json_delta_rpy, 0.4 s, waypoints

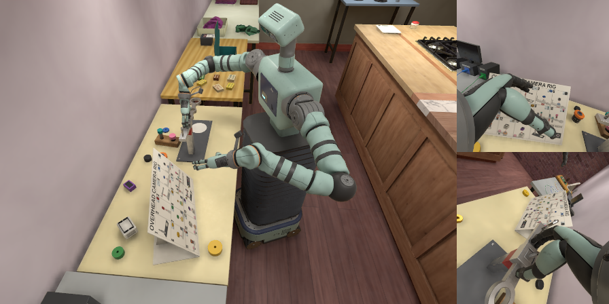R 457 -146 994, 1 -7 -100, 36 93 -7, 59, tips 12 6 105, 18 79 105, 4 76 105. L 442 251 1102, 24 -78 -57, -96 -29 -1, 81, tips 13 10 103, 18 -89 104, 3 -89 105. Base. Camera 540 883 1762, -20 -68 -70, -96 29 -1

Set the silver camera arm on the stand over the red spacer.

{"right": {"position": {"x": -0.2, "y": 0.1, "z": 16.3}, "rotation": {"roll": -0.2, "pitch": 0.0, "yaw": 0.0}, "grip": 0.72, "thumb": {"thumb_x": 0.0, "thumb_y": -2.4, "thumb_z": 0.0}, "index": {"index_x": 0.0, "index_y": -2.8, "index_z": 0.2}, "middle": {"middle_x": -0.6, "middle_y": 2.5, "middle_z": 0.0}}, "left": {"position": {"x": 0.0, "y": 0.0, "z": 0.1}}}
